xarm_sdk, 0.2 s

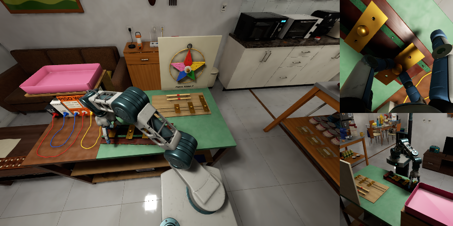R 448 496 91, 5 -1 -100, 9 100 0, 22, tips 0 -19 157, 98 0 156, 0 22 158, -97 0 156. Base. Camera 16 158 726, 64 -5 -77, -8 -100 0
arm.set_servo_cartesian([448.3, 495.7, 91.4, -179.8, 2.9, 174.7])
arm.set_gripper_position(115)
arm.move_thumb(0.0, -18.9, 157.4)
arm.move_index(97.8, 0.0, 155.9)
arm.move_middle(0.0, 21.9, 158.1)
arm.move_ring(-97.3, 0.0, 156.0)
base.move(0.0, 0.0, 0.0)

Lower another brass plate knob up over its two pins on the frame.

arm.set_servo_cartesian([446.9, 499.6, 89.9, -180.3, 2.8, 174.5])
arm.set_gripper_position(36)
arm.move_thumb(0.0, -6.0, 150.7)
arm.move_index(97.4, 0.0, 156.1)
arm.move_middle(0.0, 1.7, 147.6)
arm.move_ring(-97.2, 0.0, 156.0)
